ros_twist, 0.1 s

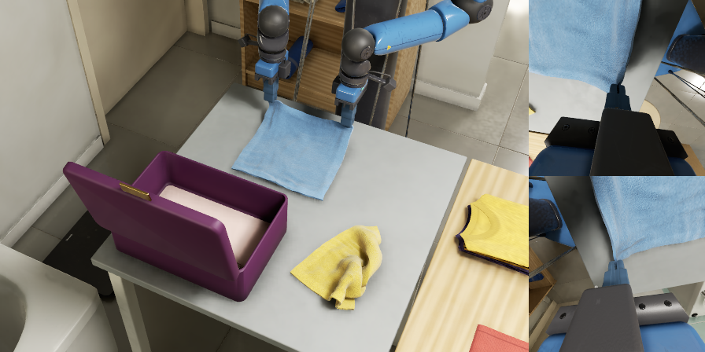R 280 -114 70, 6 0 -100, 100 5 6, 2. L 267 100 72, 5 0 -100, -100 -6 -5, 2. Base. Camera 1448 541 1225, -58 -34 -74, -50 87 0

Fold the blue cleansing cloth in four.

right_twist: {linear: {x: 0.059, y: 0.013, z: 0.065}, angular: {x: 0.00, y: -0.01, z: 0.04}}
right_gripper: {position: 0.003}
left_twist: {linear: {x: 0.061, y: 0.019, z: 0.065}, angular: {x: 0.00, y: 0.04, z: 0.00}}
left_gripper: {position: 0.003}
cmd_vel: {linear: {x: 0.000, y: 0.000}, angular: {z: 0.00}}
